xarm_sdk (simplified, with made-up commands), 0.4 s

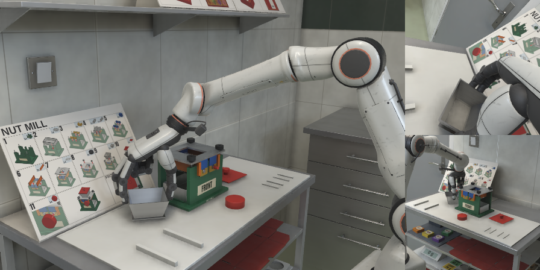R 647 300 74, 1 3 -100, 51 86 3, 96, tips 22 8 177, 34 125 178, 9 125 178, -14 57 88, -30 57 79. Base. Camera -190 907 530, 69 -67 -27, -69 -72 2
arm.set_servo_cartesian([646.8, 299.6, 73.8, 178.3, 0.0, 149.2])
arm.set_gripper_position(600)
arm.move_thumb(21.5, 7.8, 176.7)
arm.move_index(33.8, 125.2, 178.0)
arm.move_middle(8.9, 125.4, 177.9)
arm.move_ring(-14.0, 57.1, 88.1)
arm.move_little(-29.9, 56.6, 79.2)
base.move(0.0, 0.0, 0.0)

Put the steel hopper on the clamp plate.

arm.set_servo_cartesian([647.8, 290.8, 163.4, 178.4, -0.1, 139.7])
arm.set_gripper_position(506)
arm.move_thumb(22.5, 26.6, 176.6)
arm.move_index(33.0, 115.6, 178.0)
arm.move_middle(8.7, 114.6, 176.9)
arm.move_ring(-13.9, 58.1, 82.8)
arm.move_little(-29.8, 57.8, 75.0)
base.move(0.1, 0.1, 0.0)
